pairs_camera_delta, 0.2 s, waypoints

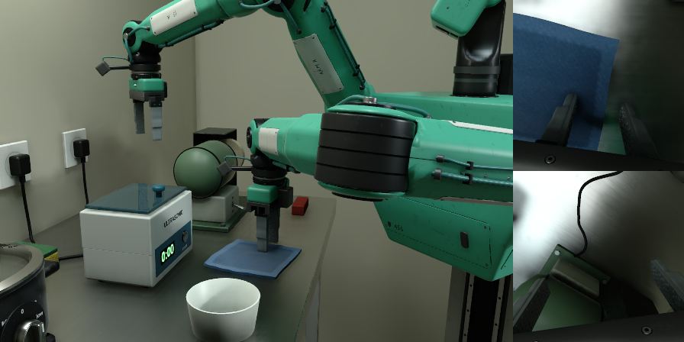R -250 -91 1063, -1 98 22, -51 -19 84, 110. L 23 139 917, -1 98 22, 39 -20 90, 46. Camera 351, 1 -98 -22

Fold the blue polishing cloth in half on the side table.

R: position x=+0 y=+0 z=+0 rotation rx=+0.0 ry=+0.0 rz=+0.1 | L: position x=+0 y=+0 z=+0 rotation rx=+0.0 ry=+0.0 rz=+0.0
